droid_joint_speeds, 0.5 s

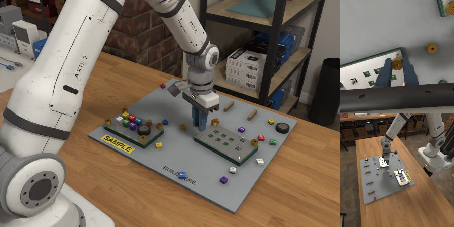R joints 2 34 108 -1 37 -164, 574 -19 926, 1 -1 -100, 30 95 -1, 19. Torso joints 539. Base. Camera -94 -450 1508, 64 52 -57, 63 -78 0

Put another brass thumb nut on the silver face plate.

[0.00, 0.06, 0.01, 0.00, -0.07, 0.00, 0.91, 0.000, 0.000, 0.000, 0.000]
